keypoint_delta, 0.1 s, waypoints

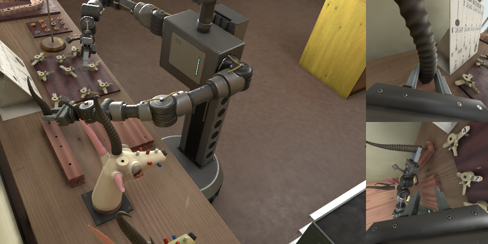R -323 982 1346, 7 50 -86, -21 85 48, 37. L -433 1071 1098, -90 38 20, 21 0 98, 35. Base. Camera 1162, 9 68 72, 99 -13 0

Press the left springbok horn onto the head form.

R502500499497499499497499499 L540443502491499464505498529 B500500500
